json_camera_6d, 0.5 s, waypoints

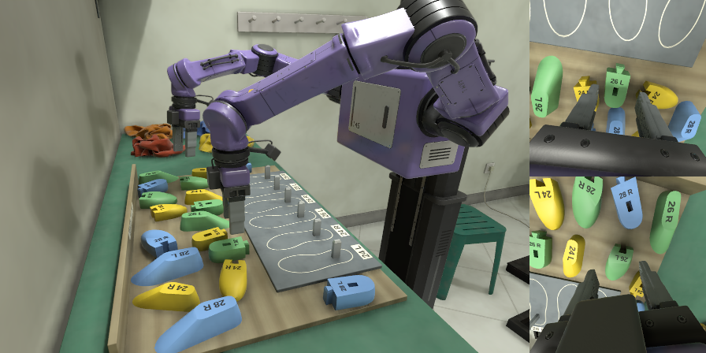R -238 -79 949, -8 95 31, -67 -28 68, 61. L -63 87 652, 0 92 38, 29 37 -88, 54. Base. Camera 1249, 1 -92 -38
{"right": {"position": [-0.238, -0.079, 0.949], "rotation": [-0.734, 0.153, -0.661, -0.674, -0.281, 0.683], "gripper": 0.061}, "left": {"position": [-0.063, 0.087, 0.652], "rotation": [0.958, -0.107, 0.266, 0.287, 0.368, -0.884], "gripper": 0.054}, "base": [0.000, 0.000, 0.000]}

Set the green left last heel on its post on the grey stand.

{"right": {"position": [-0.332, -0.024, 0.932], "rotation": [-0.608, 0.128, -0.784, -0.785, -0.243, 0.569], "gripper": 0.061}, "left": {"position": [-0.062, 0.119, 0.665], "rotation": [0.958, -0.105, 0.267, 0.287, 0.369, -0.884], "gripper": 0.054}, "base": [0.000, 0.000, -0.001]}
